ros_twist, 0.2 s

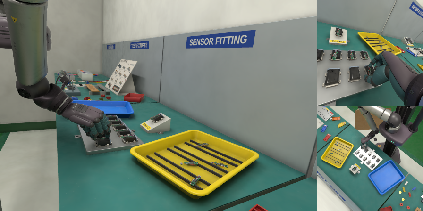R 285 -166 842, 37 17 -92, 80 -55 22, 17, tips 15 24 124, 15 69 125, 6 44 75, -10 40 66, -21 39 60. Base. Camera 161 -777 1096, 46 86 -23, 89 -46 7

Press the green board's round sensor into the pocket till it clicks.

twist: {linear: {x: -0.009, y: -0.011, z: -0.004}, angular: {x: 0.03, y: 0.03, z: 0.54}}
gripper: {position: 0.017}
thumb: {thumb_x: 0.000, thumb_y: 0.000, thumb_z: 0.000}
index: {index_x: 0.000, index_y: 0.000, index_z: 0.000}
middle: {middle_x: 0.000, middle_y: 0.000, middle_z: 0.000}
ring: {ring_x: 0.000, ring_y: 0.000, ring_z: 0.000}
little: {little_x: 0.000, little_y: 0.000, little_z: 0.000}
cmd_vel: {linear: {x: 0.000, y: 0.000}, angular: {z: 0.00}}
